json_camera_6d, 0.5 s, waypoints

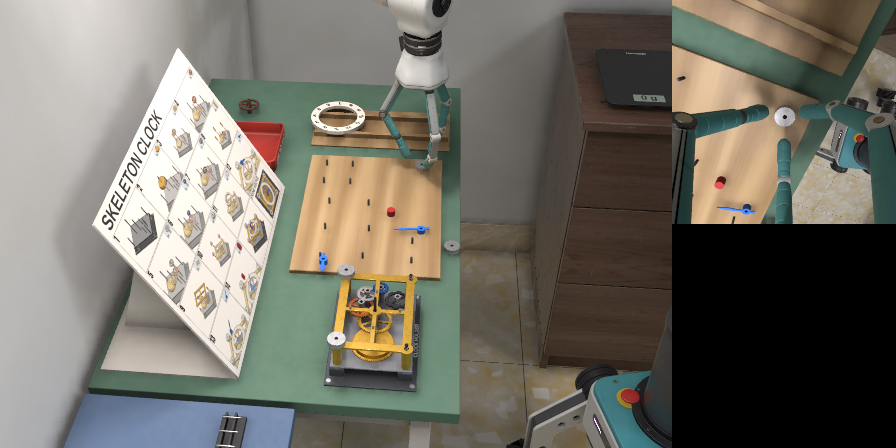R 147 -120 1538, 6 77 64, 97 12 -22, 37, tips 0 -25 200, 21 12 199, -22 13 200. Base. Camera 946, -2 -76 -65
{"arm": {"position": [0.147, -0.120, 1.538], "rotation": [0.247, -0.631, 0.735, 0.967, 0.117, -0.225], "gripper": 0.037, "thumb": [0.000, -0.025, 0.200], "index": [0.021, 0.012, 0.199], "middle": [-0.022, 0.013, 0.200]}, "base": [0.000, 0.000, 0.000]}

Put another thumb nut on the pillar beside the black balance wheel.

{"arm": {"position": [0.149, -0.105, 1.552], "rotation": [0.247, -0.631, 0.736, 0.969, 0.143, -0.203], "gripper": 0.037, "thumb": [0.000, -0.025, 0.200], "index": [0.022, 0.012, 0.199], "middle": [-0.021, 0.013, 0.199]}, "base": [0.000, 0.000, 0.000]}
